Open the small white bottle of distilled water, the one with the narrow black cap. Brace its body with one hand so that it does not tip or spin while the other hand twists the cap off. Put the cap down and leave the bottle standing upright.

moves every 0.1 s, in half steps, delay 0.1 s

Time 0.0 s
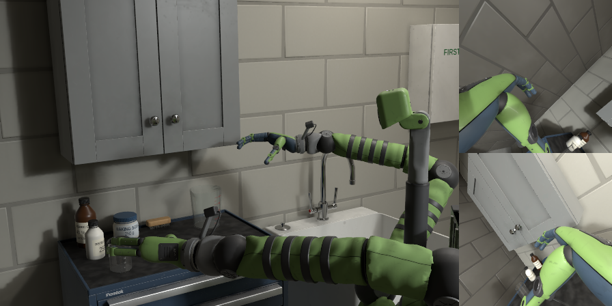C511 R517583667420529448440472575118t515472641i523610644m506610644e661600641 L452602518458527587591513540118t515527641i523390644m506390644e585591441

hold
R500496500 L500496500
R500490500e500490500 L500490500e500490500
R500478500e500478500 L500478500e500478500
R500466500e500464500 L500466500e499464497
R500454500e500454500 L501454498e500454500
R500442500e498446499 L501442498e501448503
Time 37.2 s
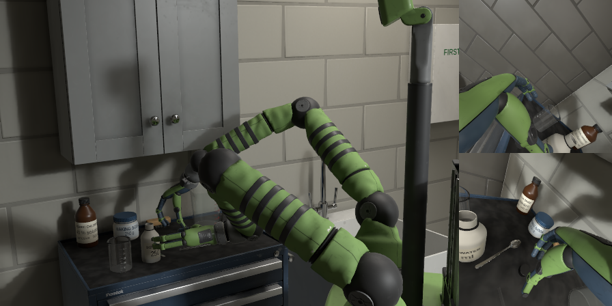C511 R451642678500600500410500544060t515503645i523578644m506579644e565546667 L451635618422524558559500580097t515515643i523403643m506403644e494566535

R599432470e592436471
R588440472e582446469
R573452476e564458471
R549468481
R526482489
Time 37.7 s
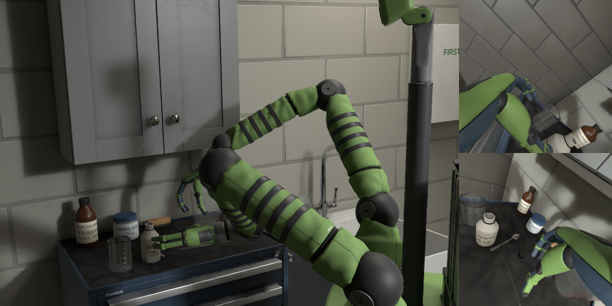C511 R470629672499600500410499544060t515504645i523578644m506579644e582535660 L451635618422524558559500580097t515515643i523403643m506403644e494566535

hold
hold
hold
hold
hold
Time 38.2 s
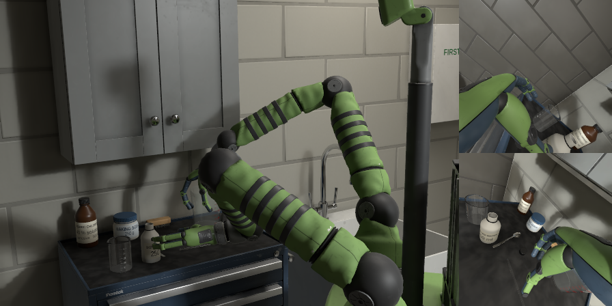C511 R471628672500600500410500544060t515504645i523578644m506579644e583534660 L451635618422524558559500580097t515515643i523403643m506403644e494566535

hold
hold
hold
hold
hold
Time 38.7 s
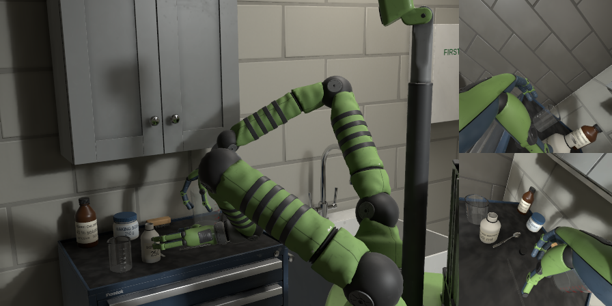C511 R471628672500600500410500544060t515504645i523578644m506579644e583534660 L451635618422524558559500580097t515515643i523403643m506403644e494566535

hold
hold
hold
hold
hold
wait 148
done
